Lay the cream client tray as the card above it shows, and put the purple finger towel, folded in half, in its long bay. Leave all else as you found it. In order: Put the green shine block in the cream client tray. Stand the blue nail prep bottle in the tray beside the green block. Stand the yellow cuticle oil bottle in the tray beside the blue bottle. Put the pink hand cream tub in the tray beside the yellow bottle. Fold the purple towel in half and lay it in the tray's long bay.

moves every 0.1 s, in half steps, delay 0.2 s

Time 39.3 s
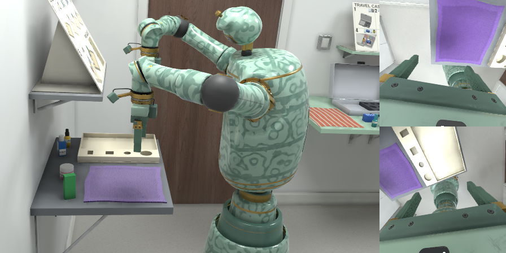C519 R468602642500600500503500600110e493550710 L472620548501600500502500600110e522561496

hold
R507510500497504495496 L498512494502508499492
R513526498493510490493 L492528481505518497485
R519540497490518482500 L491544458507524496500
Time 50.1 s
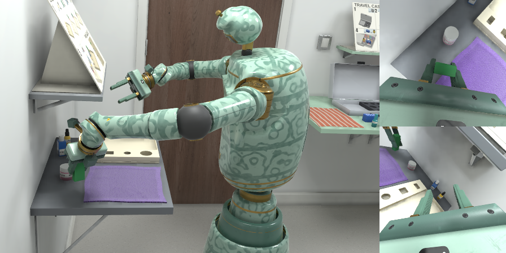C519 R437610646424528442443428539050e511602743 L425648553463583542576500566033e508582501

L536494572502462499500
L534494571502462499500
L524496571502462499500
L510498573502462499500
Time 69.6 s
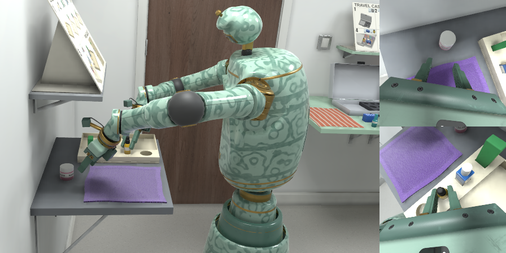C519 R453652616475576439407500537024e496618715 L428651565448583521537499593049e503576506

R501510502
R500508500
hold
hold
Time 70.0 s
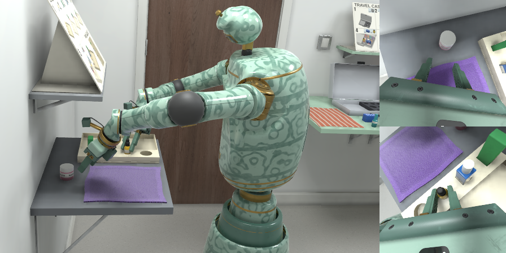C519 R453654616475576439407499537024e497619715 L428651565448583521537499593049e503576506

R503498501500500500519
hold
hold
R500500500
R500500500500500500504 L502498499500500500516
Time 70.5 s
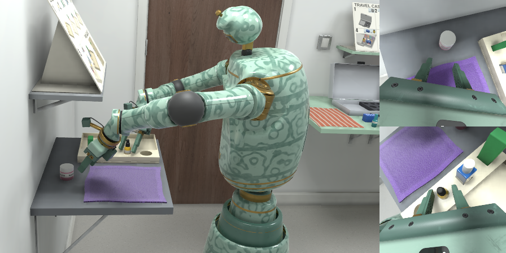C519 R453654616475576439407499537043e497619715 L428651565448583521537499593049e503576506

R504490509500502500500 L495502503501500504500
R511476524500506500500 L485508510503500512517
R515472536502514499500 L481512515506500516500
R515478543505524497500 L483510514506500513500
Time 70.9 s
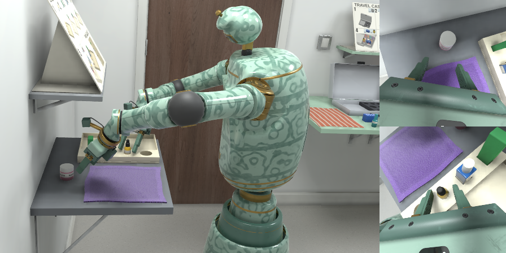C519 R453654617475576440407499538047e497619716 L427652565447582522537500593065e503576506

R512488543506530494500 L488506508504500509500
R511494538506532494500 L495502503
R506494534507532496500
R498492533507532496503
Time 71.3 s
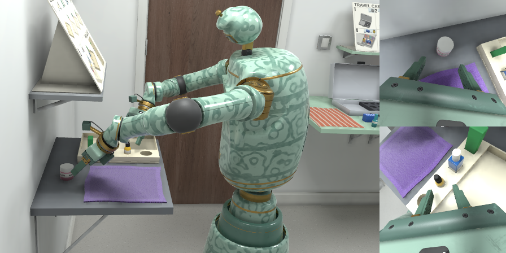C519 R456649625468578446415501552047e499616722 L424654568440576525537500593078e502581507

R483482528507532496500
R463468520507532496500
R456464513505526497500
R461468507503518498500
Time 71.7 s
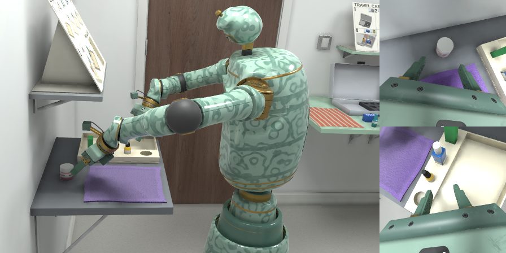C519 R455647633459581459430501571050e499613724 L423654568439575525537500593078e502581507

R475478502502510499500
R491490501502504499500
hold
hold
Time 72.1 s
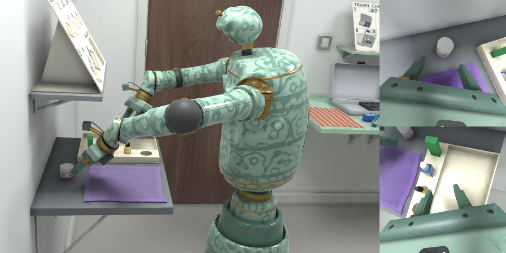C519 R447641634455583467441500581050e494608720 L423654568439575525537500593078e502581507

hold
L498500501
L481506508
L462512516500500500492
L450516519
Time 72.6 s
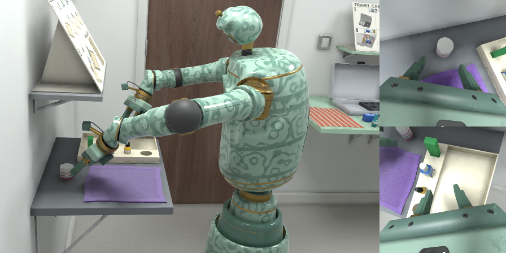C519 R447640634455583468442500581050e494607720 L423654568439575525537500593078e502581507

L449516520500498500493
R500498500 L458512516
L469508511
L484504506e490500514
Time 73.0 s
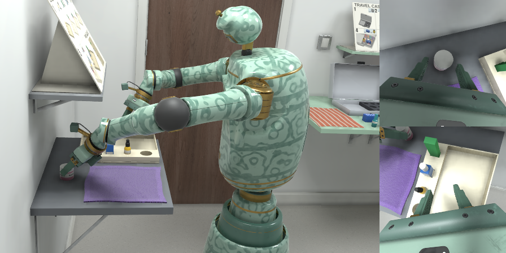C519 R447640634455583468442500581050e494608720 L412658572439576524537500593065e494583515

Le496496505
hold
L503498501501500502473
hold
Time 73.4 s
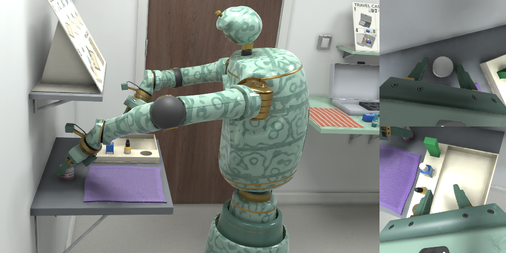C519 R447640634455583468442500581050e494608720 L409659573439576524537500593065e492583519

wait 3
L500498500500500500494
hold
hold
L503476501
L506454501
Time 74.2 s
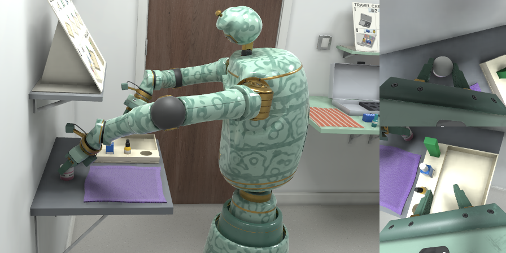C519 R447640634455583468442500581050e494608720 L409659573439575524537500593043e492583519

L522446512
L543452524
L565468536e517478482
L582484546
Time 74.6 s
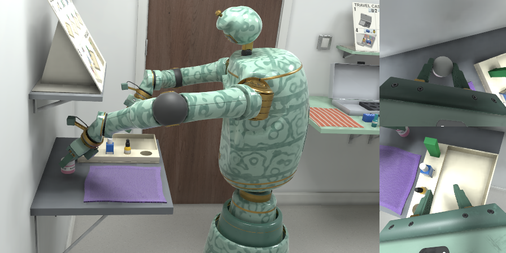C519 R447640634455583468442500581050e494608720 L411652574439575524537500593043e493579517

L590494551499502498500
L591496552
L589496553500502500500
L587498554500504500500
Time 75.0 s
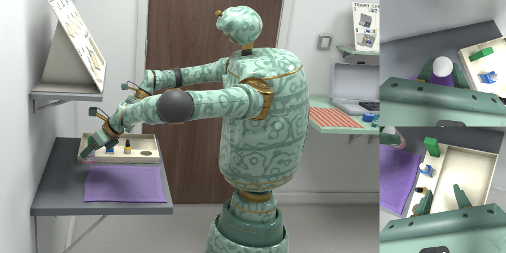C519 R447640635455583468442500581050e494608720 L427647583439575524537500593043e496577513

L585500561500508500500e483504521
L581504566500512500500e475502531
L580508572500514500500
L576510574500518500500
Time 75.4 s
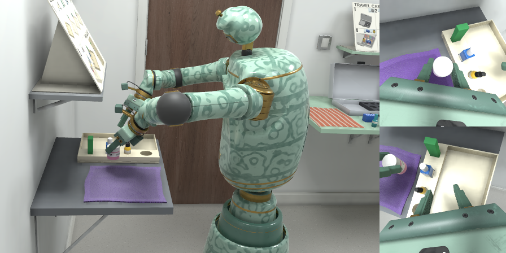C519 R447640634455583468442500581050e494607720 L446646595439575526540500592043e495579515

L572512575500522500500
L566514573500522500500
L554510558502518499500e476512547
L537506540502512499500
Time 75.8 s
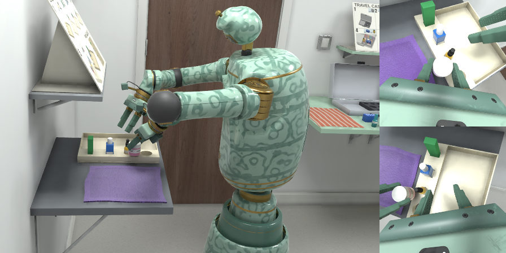C519 R447640634455583468442500581050e494608720 L463648611443575534551500586043e488582525

L519502521500506500500
hold
L503500501
hold
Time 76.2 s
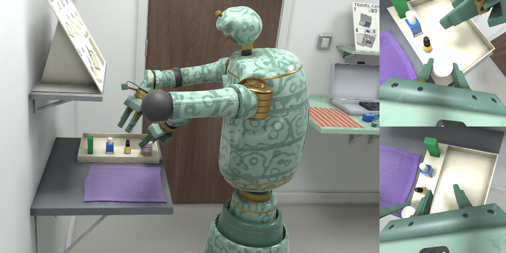C519 R447640634455583468442500581050e494608720 L471650621447575539559500581043e484584533

hold
L498500501
L498502504
L499504503
L500504500
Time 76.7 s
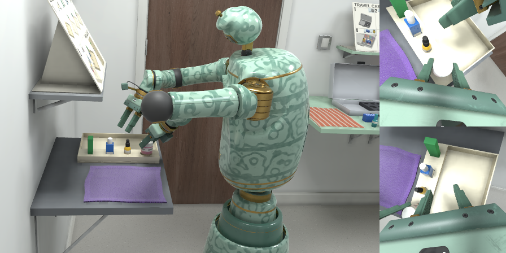C519 R447640634455583468442500581050e494608720 L471650621447575539559500580043e484584533

L500506500
L500508500
L500510500
L502510499
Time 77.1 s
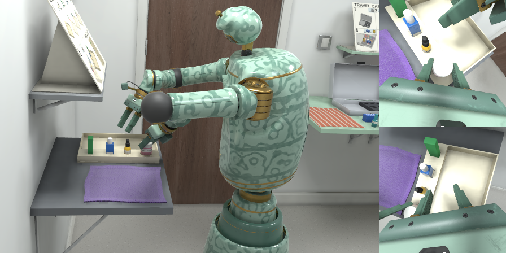C519 R447640634455583468442500581050e494608720 L471652621447575539559500580043e484585534

L503510501
L503510501
L500510500
L500510500
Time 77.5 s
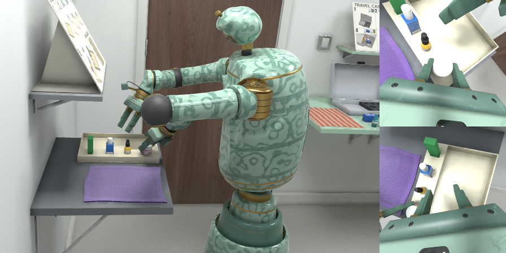C519 R447640634455583468442500581050e494608720 L471654621447575539559500580043e484588534

L502508499
hold
L500502500
hold
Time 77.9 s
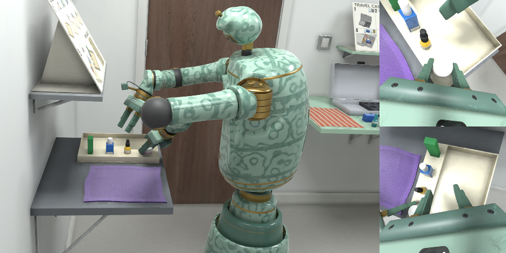C519 R447640634455583468442500581050e494608720 L471656621447575539559500580043e484590534

hold
L500500500
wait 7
L500500500500500500519
hold
hold
hold
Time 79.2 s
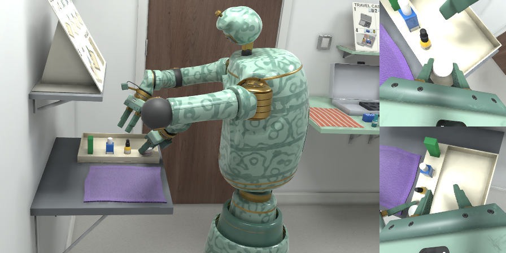C519 R447640634455583468442500581050e494608720 L471656621447575539559500580043e484590534

L503498501500500500504
L509484492
L516464477
L500456454500498500500
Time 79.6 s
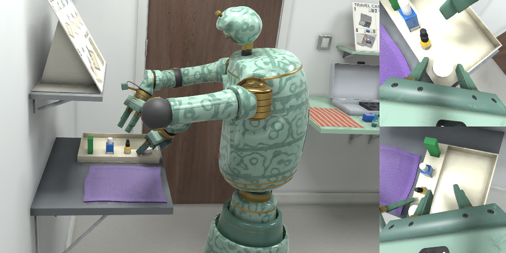C519 R447640635455583468442500581050e494608720 L471657621447575539559500580066e484590534

L472462430499494498496
L449482414499488498500e548466424
L437502410499480498496
R508498487 L431512409499478498500
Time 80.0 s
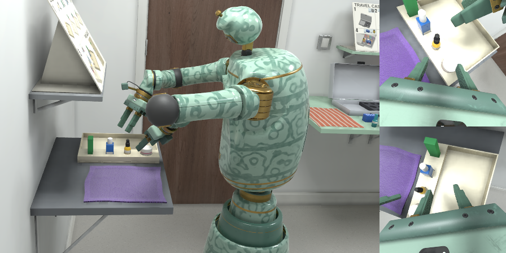C519 R447640635455583468442500581050e494608720 L470649611447575538558500582062e489583523

R521496467 L430516410499478498497
R534496443501502502500 L430516407499476498500e534494465
R545494427 L432514406498476497497e528490474
R549496419500502500500 L432514410498478497500
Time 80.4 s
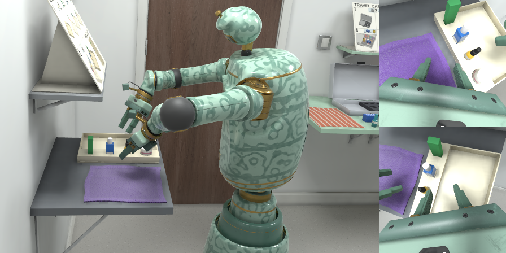C519 R449640631455583468442500581050e492608718 L455651592443576529545499589055e499581510

R549500416 L434514412499478498500
R546508414500502500500 L444512424499480498500
R544512412 L459508443499486498500
R543518413500502500500 L478504467498492501500
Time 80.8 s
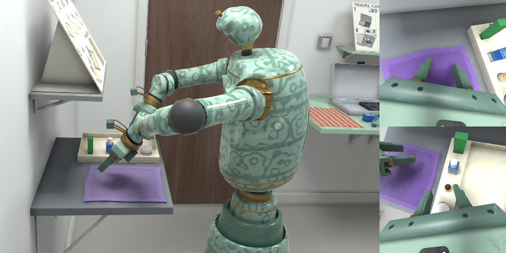C519 R459640614455583469443500582050e487607702 L440654572440578519529499596052e504581505

R539524415 L493502490498496501497
R538528417500502500500 L500500500500500500497
R537530415 L501498502
R535530416500502500500 L502498499500500500500
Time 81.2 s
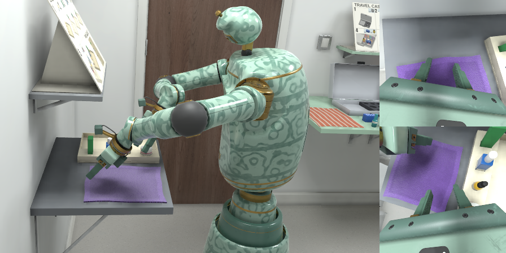C519 R468644595454584470445499583050e485609682 L434656564439578514522500598049e505581504

R536530418
R530524434497502499500
R521518452
R511510473500500500500
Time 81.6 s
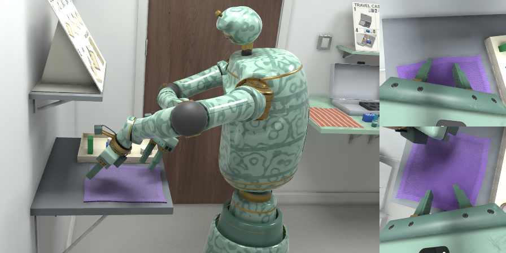C519 R475651576454584472446499584050e489612663 L434656564440579514522500598049e505581504

hold
hold
R501498502
hold
